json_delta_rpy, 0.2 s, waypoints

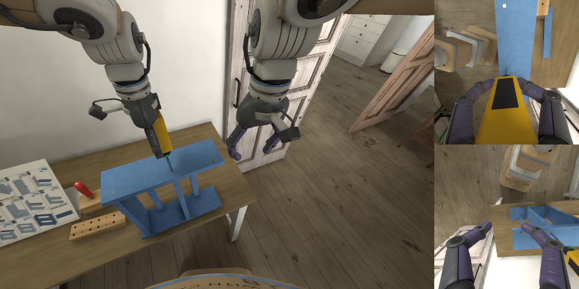R 334 -90 512, 0 0 -100, -25 97 0, 52, tips 0 -35 146, 0 34 147. L 385 136 487, 0 -1 -100, 93 38 0, 34, tips 0 24 145, 0 -27 145. Base. Camera 91 -3 813, 66 -2 -75, -4 -100 0

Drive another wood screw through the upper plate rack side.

{"right": {"position": {"x": 1.1, "y": 0.2, "z": -0.4}, "rotation": {"roll": -0.1, "pitch": 0.1, "yaw": 0.0}, "index": {"index_x": 0.0, "index_y": -0.3, "index_z": 0.0}}, "left": {"position": {"x": 1.0, "y": -0.6, "z": -1.4}, "rotation": {"roll": 0.4, "pitch": 0.2, "yaw": -1.7}, "grip": 0.16, "thumb": {"thumb_x": 0.0, "thumb_y": -37.2, "thumb_z": -19.2}, "index": {"index_x": 0.0, "index_y": 52.3, "index_z": -30.8}}, "base": {"forward": -0.1, "left": -0.1, "turn_left": 0.0}}
